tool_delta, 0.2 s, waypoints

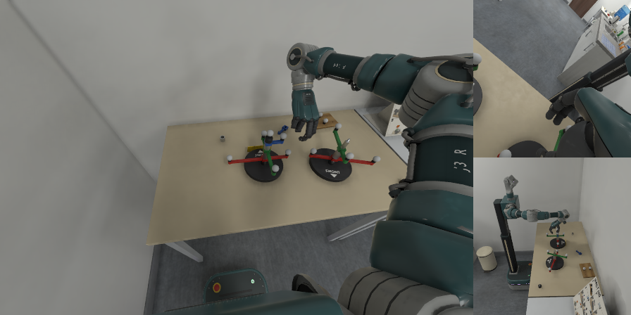R 221 393 421, -4 100 1, 19 1 -98, 42, tips 15 18 124, 24 75 125, 7 75 125, -10 40 66, -21 39 60. Base. Head -8 52. Camera 628, 0 79 61, 100 0 0

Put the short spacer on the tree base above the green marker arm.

R474484497499501463500t500500500i500500500m500500500r500500500l500501499 B500500500 E500500
